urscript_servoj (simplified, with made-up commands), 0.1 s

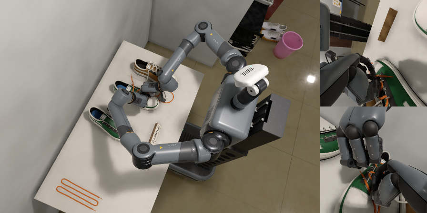R joints 63 54 -77 119 -149 66 -91, 483 -22 65, 7 15 -99, 99 6 8, 0, tips 17 40 107, 24 50 108, 6 45 64, -14 42 56. L joints 82 52 -99 83 -39 68 13, 496 27 116, 19 -56 -81, 98 4 21, 4, tips 17 -32 107, 25 -61 109, 6 -44 75, -13 -40 67. Torso joints 657. Base. Camera 324 526 1452, 3 -35 -93, -92 -38 11
right: servoj([1.0980, 0.9494, -1.3369, 2.0698, -2.5944, 1.1432, -1.5810])
right: rq_move(255)
right: set_thumb([0.017, 0.040, 0.107])
right: set_index([0.024, 0.050, 0.108])
right: set_middle([0.006, 0.045, 0.064])
right: set_ring([-0.014, 0.042, 0.056])
left: servoj([1.4312, 0.9073, -1.7352, 1.4507, -0.6848, 1.1893, 0.2345])
left: rq_move(245)
left: set_thumb([0.017, -0.032, 0.107])
left: set_index([0.025, -0.061, 0.109])
left: set_middle([0.006, -0.044, 0.075])
left: set_ring([-0.013, -0.040, 0.067])
set_torso([0.657])
set_base([0.000, 0.000, 0.0000])

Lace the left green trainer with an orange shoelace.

right: servoj([1.0981, 0.9485, -1.3366, 2.0683, -2.5938, 1.1426, -1.5814])
right: set_thumb([0.018, 0.044, 0.105])
right: set_index([0.024, 0.046, 0.106])
right: set_ring([-0.013, 0.043, 0.057])
left: servoj([1.4117, 0.9036, -1.7354, 1.4415, -0.6916, 1.1801, 0.2065])
left: rq_move(244)
left: set_middle([0.006, -0.044, 0.074])
